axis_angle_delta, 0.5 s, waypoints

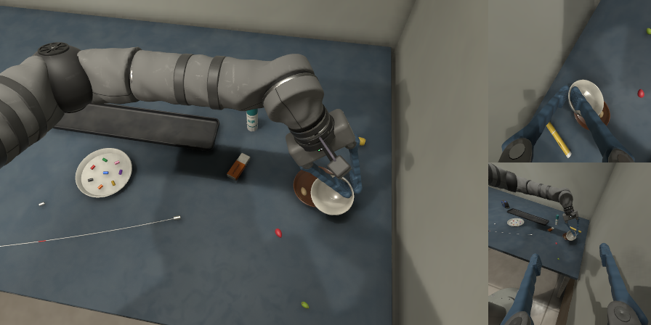R 479 -40 320, 27 87 -42, 93 -12 35, 124. L 650 317 86, 42 -33 -85, -89 3 -45, 3. Camera 399 74 707, 11 49 -87, 96 -28 -3

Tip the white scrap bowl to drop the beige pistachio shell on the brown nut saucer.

right position: 0.0 0.0 0.0
left position: -1.8 -3.8 -2.0; rotation: -0.60 0.60 0.52 23.5; gripper: 0.0
